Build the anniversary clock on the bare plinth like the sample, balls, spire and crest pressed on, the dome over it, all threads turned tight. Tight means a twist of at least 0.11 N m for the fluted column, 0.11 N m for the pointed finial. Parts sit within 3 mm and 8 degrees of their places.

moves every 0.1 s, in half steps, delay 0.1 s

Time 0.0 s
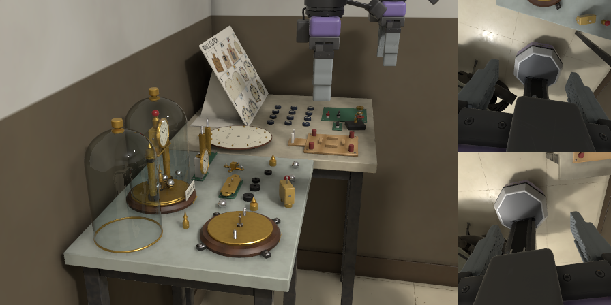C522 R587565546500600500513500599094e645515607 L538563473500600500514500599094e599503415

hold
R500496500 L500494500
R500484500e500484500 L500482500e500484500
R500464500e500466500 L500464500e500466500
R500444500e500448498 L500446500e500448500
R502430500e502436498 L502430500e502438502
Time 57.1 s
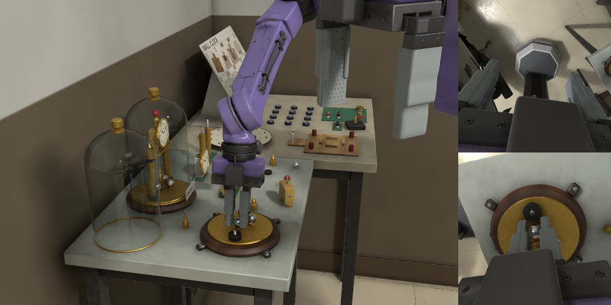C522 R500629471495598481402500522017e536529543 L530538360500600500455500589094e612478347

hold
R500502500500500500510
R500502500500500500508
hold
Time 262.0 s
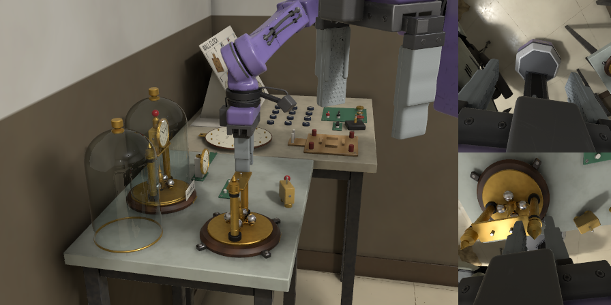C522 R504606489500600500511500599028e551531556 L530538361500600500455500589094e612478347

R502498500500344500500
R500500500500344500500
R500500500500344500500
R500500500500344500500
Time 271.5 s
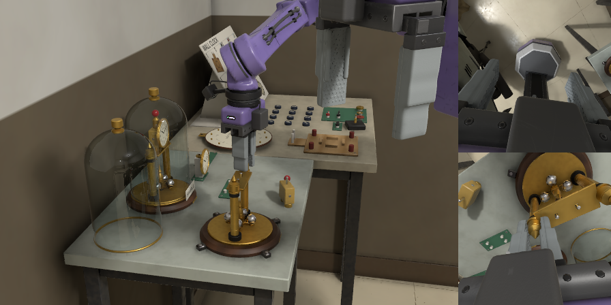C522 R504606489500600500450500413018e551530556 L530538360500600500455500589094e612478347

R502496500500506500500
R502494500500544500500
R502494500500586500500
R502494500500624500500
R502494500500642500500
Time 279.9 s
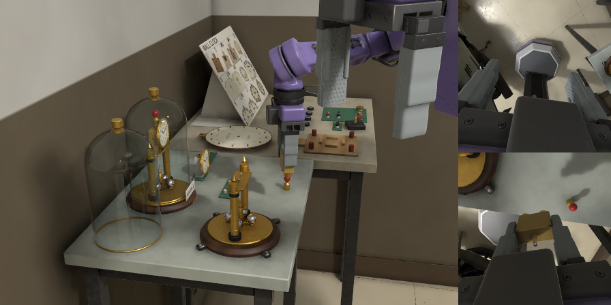C522 R528610512500600499489501599045e595557563 L530538361500600500455500589094e612478347

R448394429500524498500
R435414412500524498500
R424436398500524500500
R417454391500524500500
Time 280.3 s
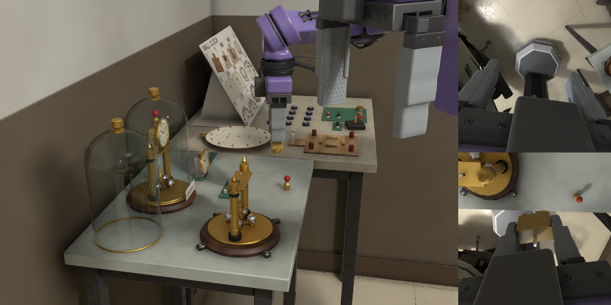C522 R520594502501600500502500600045e578546565 L530538361500600500455500589094e612478347

R417468389498522502500
R420480393498520500500
R431502410498520502500
R446526429498518502500
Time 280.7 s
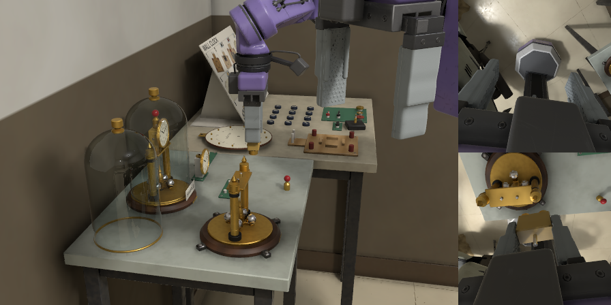C522 R507589485501600500513500599045e554532558 L530538360500600500455500589094e612478347

R465548456498514502500
R481554475498510502500
R492544492
hold
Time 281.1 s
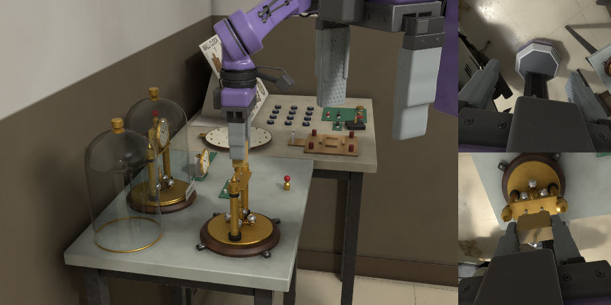C522 R502594478501600500520500598045e543525550 L530538360500600500455500589094e612478347

R500512502500502500500
R500504500
hold
hold
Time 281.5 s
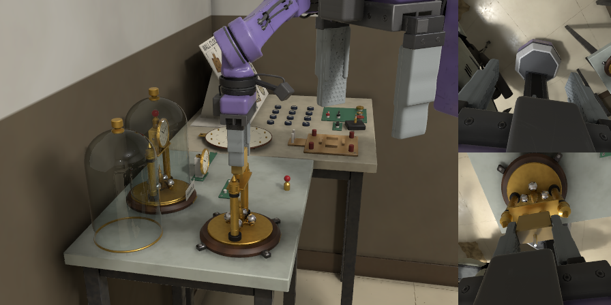C522 R502597478500600499522501598045e543525549 L530538361500600500455500589094e612478347

R500502500
R498506500
R498510500
R500512500
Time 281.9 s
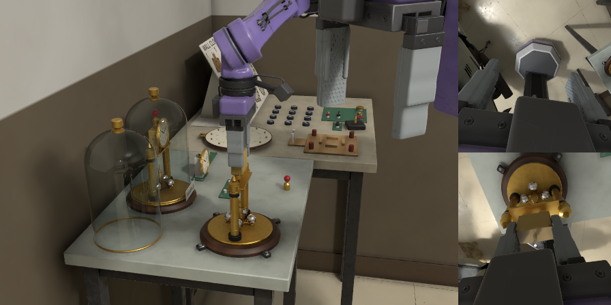C522 R501598478500600500522500598045e542525549 L530538361500600500455500589094e612478347

hold
R500506500
hold
hold
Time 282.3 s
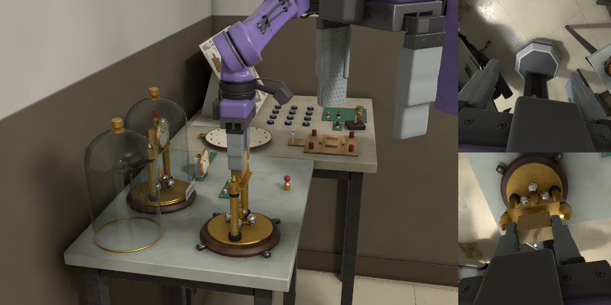C522 R501599478500600500522500598045e542525549 L530538360500600500455500589094e612478347

R500500500500500502500
hold
hold
hold
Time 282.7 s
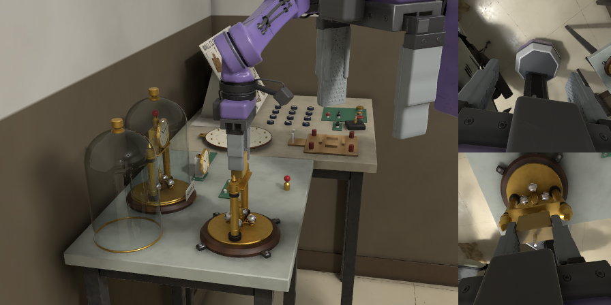C522 R502599478500600500522500598045e542525549 L530538360500600500455500589094e612478347

R498502500
R498506500500500500510
R498506500500500500509
hold
hold
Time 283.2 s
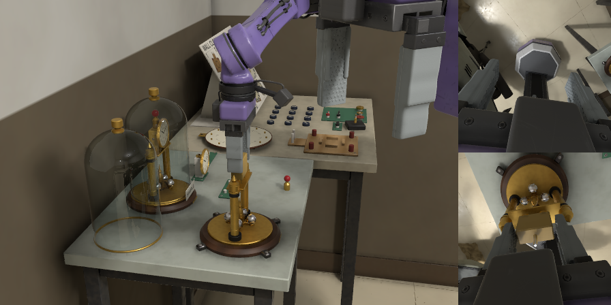C522 R501600478500600500522500598055e542525549 L530538361500600500455500589094e612478347

hold
R502500500
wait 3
R500478500
R500452500
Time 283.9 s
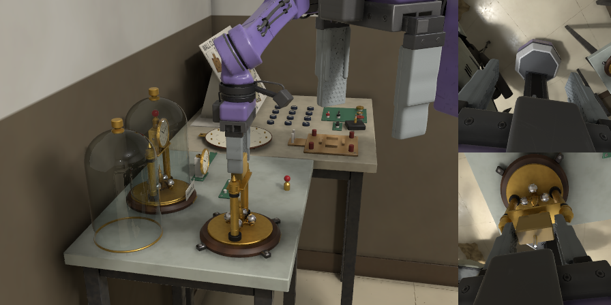C522 R501600478500600500522500598054e542525549 L530538360500600500455500589094e612478347

R500420502
R498404508
R493412524
R487436547500500500524
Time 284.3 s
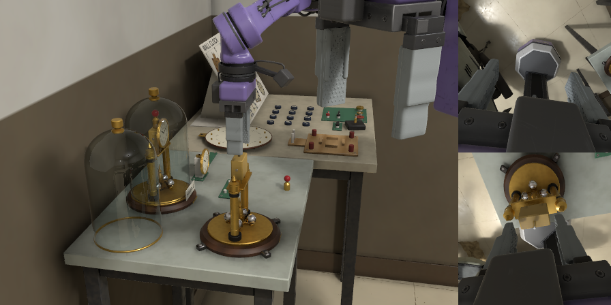C522 R501589478500600499522501598054e544524550 L530538360500600500455500589094e612478347

R476472578
R468502604
R463522622
R462534632
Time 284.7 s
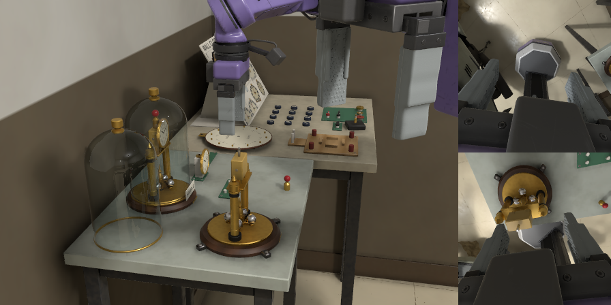C522 R498584489500600499522501598078e549528555 L530538360500600500455500589094e612478347

R460536637502500500500
R460538639
R458538641
R458540641
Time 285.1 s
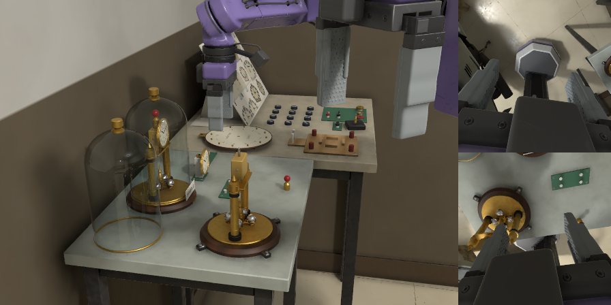C522 R492589510500600499522501598078e558536560 L530538361500600500455500589094e612478347

R458540641
R458540639
R460546637
R461556628
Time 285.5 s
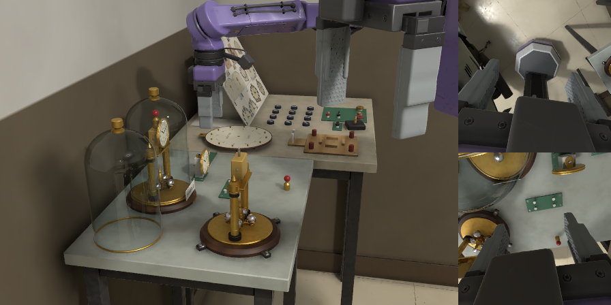C522 R485596531500600499522501598078e563540562 L530538361500600500455500589094e612478347

R468578608
R475592584
R483594553
R490580529
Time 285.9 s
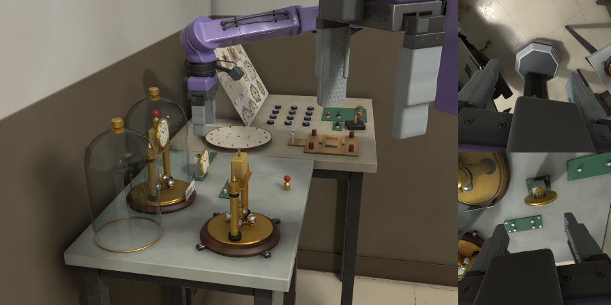C522 R481607547501600499522501598078e563540562 L530538361500600500455500589094e612478347

R495554512
hold
hold
hold
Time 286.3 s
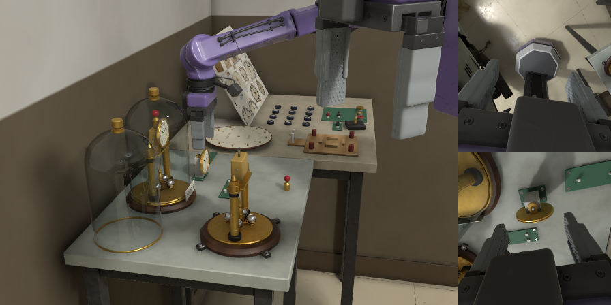C522 R480616550500600500522500598078e560539561 L530538360500600500455500589094e612478347

hold
R500518498
R500536498
R500556498
R500564498
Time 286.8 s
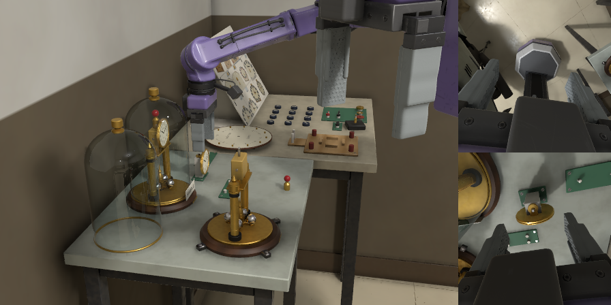C522 R480618550500600500522500598078e560538560 L530538361500600500455500589094e612478347

R500560498
R500550500
R500532500
hold
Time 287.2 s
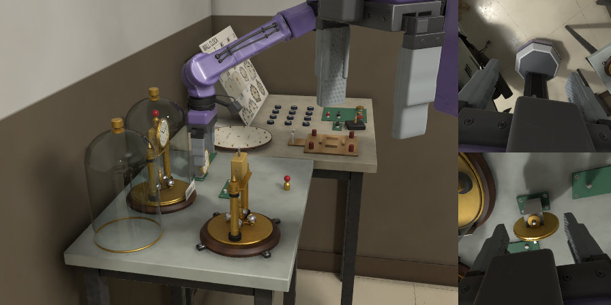C522 R480627549500600500522500598078e555535558 L530538361500600500455500589094e612478347

hold
R502500500500500500460
R502500500500500500460
R500500500500500500460
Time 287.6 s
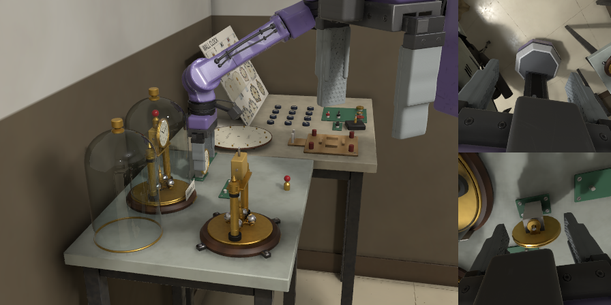C522 R480629549500600500522500598067e554534558 L530538361500600500455500589094e612478347

R500500500500500500490
R500498500500500500490
R500498500500500500490
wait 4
R500480500
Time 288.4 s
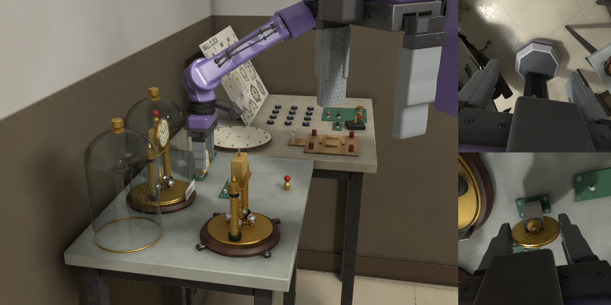C522 R480629549500600500522500598064e554534558 L530538361500600500455500589094e612478347

R502456498
R502426494
R505402488
R512384471
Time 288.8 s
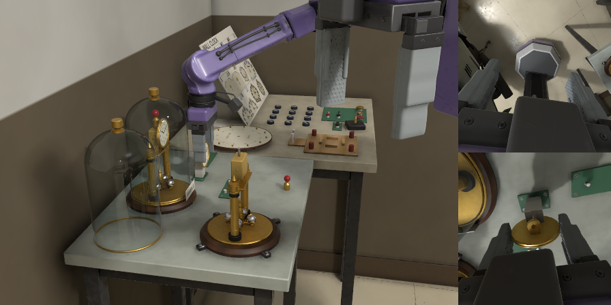C522 R480622549500600500522500598064e557536559 L530538361500600500455500589094e612478347

R519376451
R528382424
R536394402
R543414383
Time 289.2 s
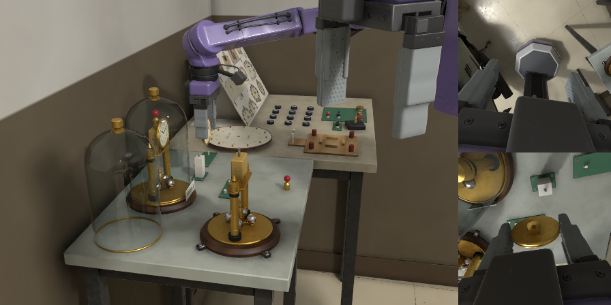C522 R483605541499600500522500598064e564540562 L530538361500600500455500589094e612478347

R549430371
R552442363
R552446361
R552448359
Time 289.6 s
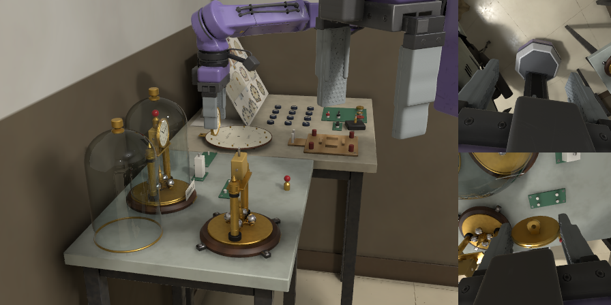C522 R489593522499600500522500598064e564540562 L530538361500600500455500589094e612478347

R554448359
R554448357
R554448359
R552452361
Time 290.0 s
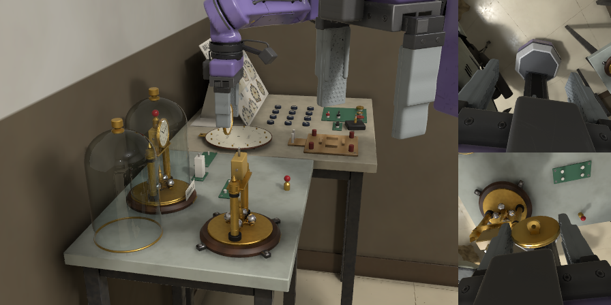C522 R496586504499600500522500598064e559535560 L530538361500600500455500589094e612478347

R550458369
R543482387
R535510412
R523544443
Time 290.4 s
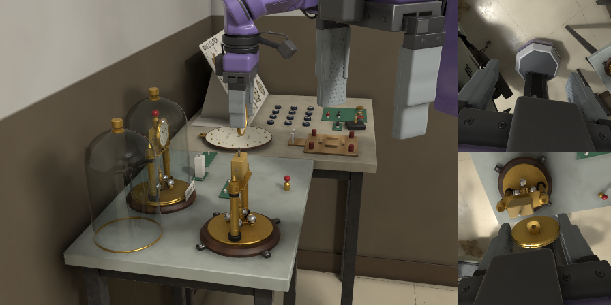C522 R504580482499600500522500598064e549527555 L530538360500600500455500589094e612478347

R514568467
R507576486
R504570496
R502548500
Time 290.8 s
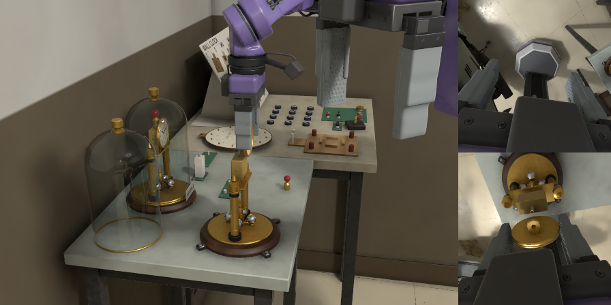C522 R506589477500600500522500598064e545525551 L530538361500600500455500589094e612478347

hold
R500510500500498500500
hold
hold
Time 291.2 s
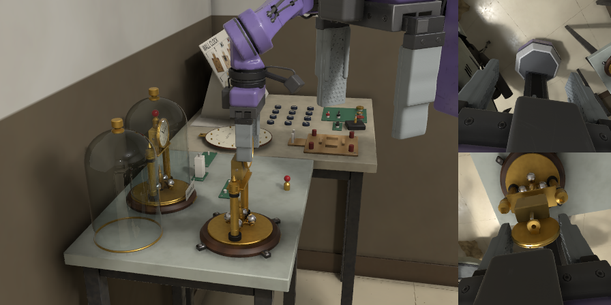C522 R506594477500600500521500598064e544526551 L530538360500600500455500589094e612478347

hold
R498502498500502498500
R494504498500504498500
R494510498
R496514500
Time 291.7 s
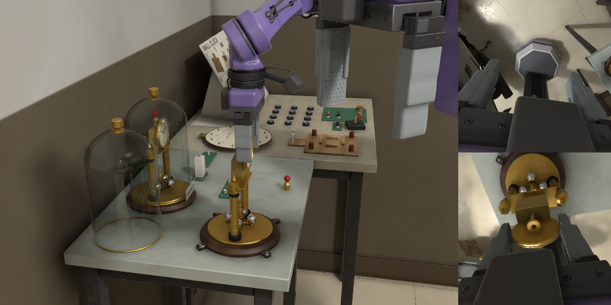C522 R505594477501600500522500598064e544525550 L530538361500600500455500589094e612478347

hold
hold
hold
hold
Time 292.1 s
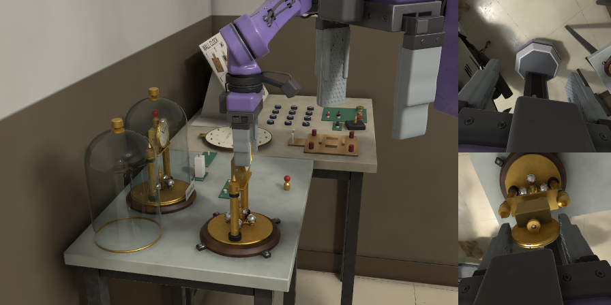C522 R505596477501600500523500597064e543525550 L530538360500600500455500589094e612478347

R500510500
R500518500
R500522500
R500518500500500500510
R500512500498500500508
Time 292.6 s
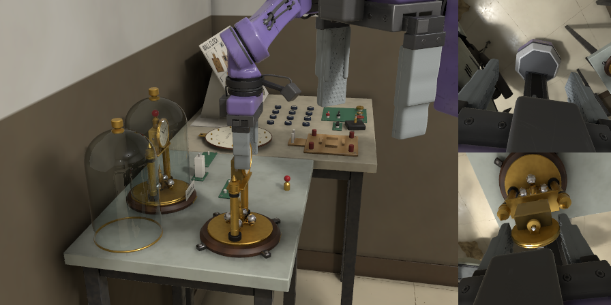C522 R505598477501600500523500597064e543526550 L530538360500600500455500589094e612478347

hold
hold
R502500500500500500500
hold
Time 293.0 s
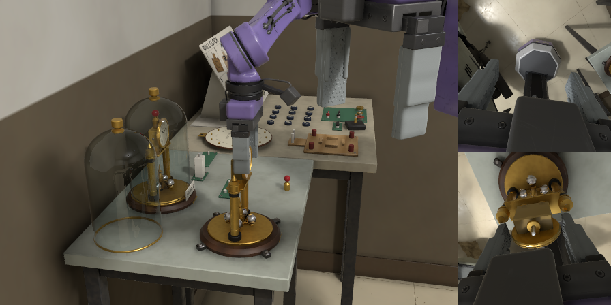C522 R505599477501600499523501597072e543526550 L530538361500600500455500589094e612478347

hold
hold
R500476500
R500452500
R500420502
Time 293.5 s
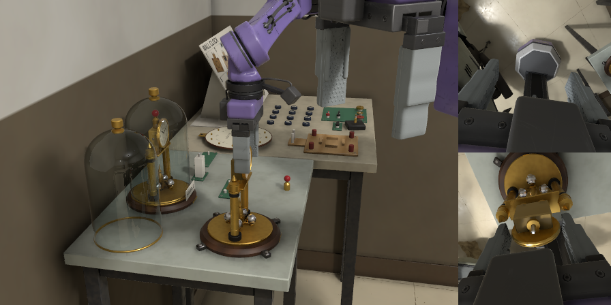C522 R505598477501600499523500597072e543526550 L530538360500600500455500589094e612478347

R504406508
R512418525
R523446547500500500460
R535486576500500500460
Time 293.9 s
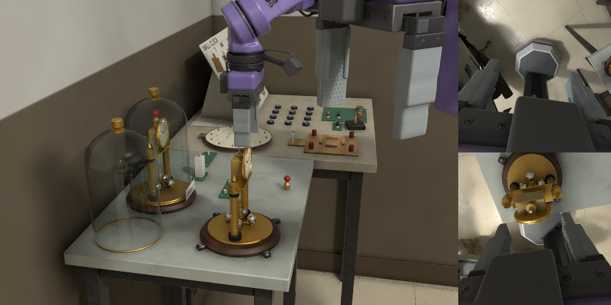C522 R506585479501600499523501597072e545525552 L530538360500600500455500589094e612478347

R544520598500500500462
R551542615
R555554625502498500500
R560558631
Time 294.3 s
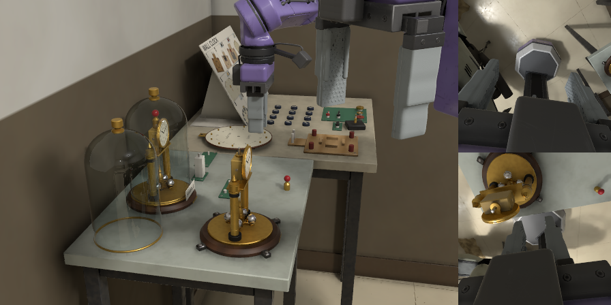C522 R512587493500600498523501597029e559535560 L530538361500600500455500589094e612478347

R560560631
R560564631
R558572627e661578487
R555586617e647562477
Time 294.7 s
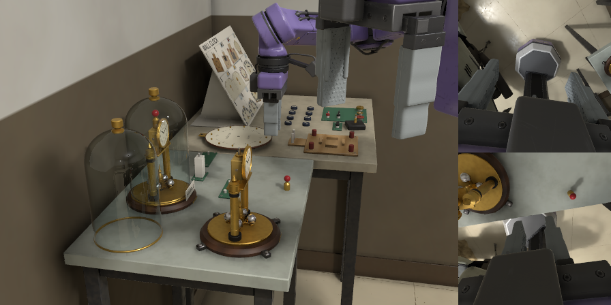C522 R520596512500600499522501598029e583550565 L530538361500600500455500589094e612478347

R548602603e623532479
R539618580e588498491
R527624558e550472503
R516614537502498502500e517462511
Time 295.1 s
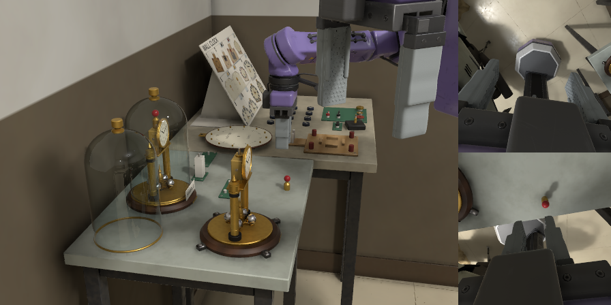C522 R528611527501600499522501598029e603557562 L530538361500600500455500589094e612478347

R509592521e497464512
R505558510
R502530504
hold
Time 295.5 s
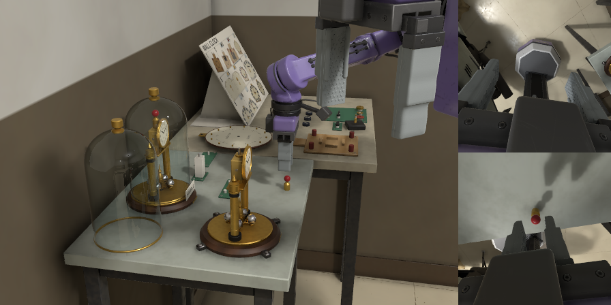C522 R529625531500600500521500598029e604552563 L530538361500600500455500589094e612478347

hold
hold
hold
R500514498
R498530498502502498500
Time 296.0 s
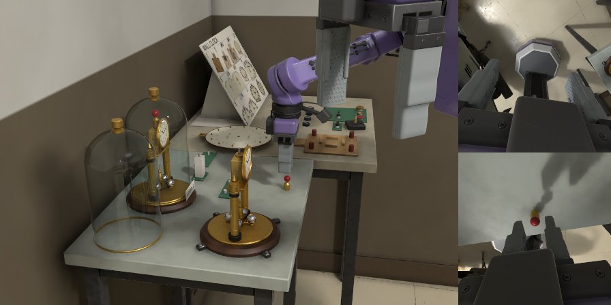C522 R529626531500600500521500598029e604552563 L530538361500600500455500589094e612478347

R498548498
R498556500
R500554500e490516497
R500544500
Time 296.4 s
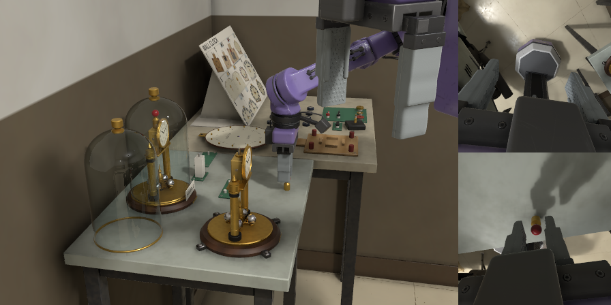C522 R529633531501600501522499598029e602552564 L530538360500600500455500589094e612478347

R500528500
hold
hold
R500500500500500500471
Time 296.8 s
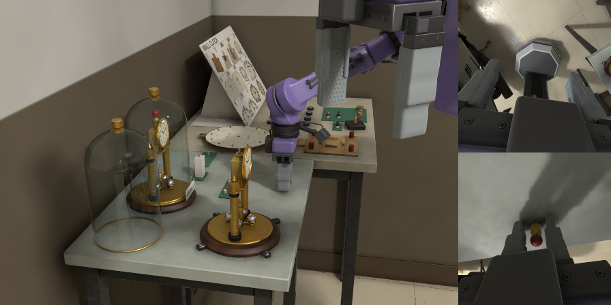C522 R529637531501600501522499598029e601554563 L530538361500600500455500589094e612478347

hold
hold
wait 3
R500478500
R500456498
